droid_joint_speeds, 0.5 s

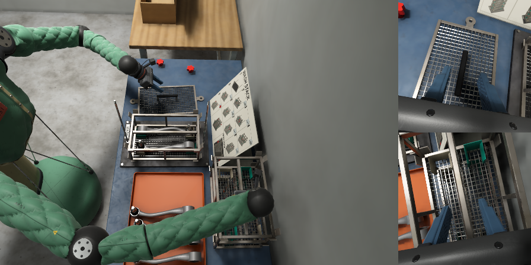R joints 83 36 -75 52 -77 86 -73, 1033 -353 221, 2 44 -90, 100 -5 0, 45. L joints 30 51 -38 128 -152 83 53, 722 278 120, 67 1 -75, 2 -100 0, 45. Torso joints 601. Base. Camera 784 -694 1221, 9 53 -85, 100 -8 5

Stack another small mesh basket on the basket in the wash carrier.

[-0.05, -0.01, 0.00, 0.00, -0.01, -0.05, -0.01, 0.59, 0.00, 0.00, 0.00, 0.00, 0.00, 0.00, 0.00, 0.59, 0.000, 0.000, 0.000, 0.000]
